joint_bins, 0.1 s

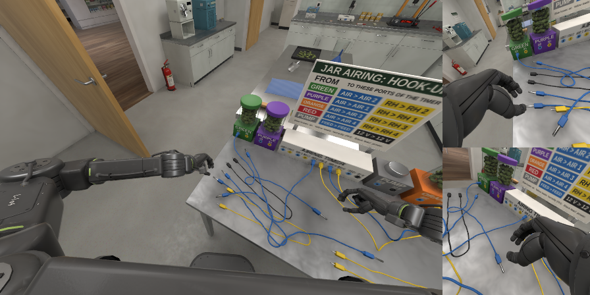R joints 27 111 -75 123 29 1 84, 333 -402 142, 3 38 -93, 100 -9 0, 21, tips 12 23 104, 20 56 105, 5 56 105, -9 34 55, -18 32 50. L joints 60 52 -89 124 28 -53 89, 446 75 125, -5 -37 -93, -99 11 0, 21, tips 12 -22 104, 20 -56 105, 6 -56 105, -8 -34 55, -18 -33 50. Torso joints 836. Base. Head 4 50. Camera 131 4 651, 64 4 -77, 7 -100 0

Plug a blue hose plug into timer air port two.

128 128 128 128 128 128 128 65 128 128 128 128 128 128 128 128 128 128 128 128 128 128 128 128 128 128 128 128 128 128 67 128 128 128 128 128 128 128 128 128 128 128 128 128 128 128 128 125 106 118 128 128
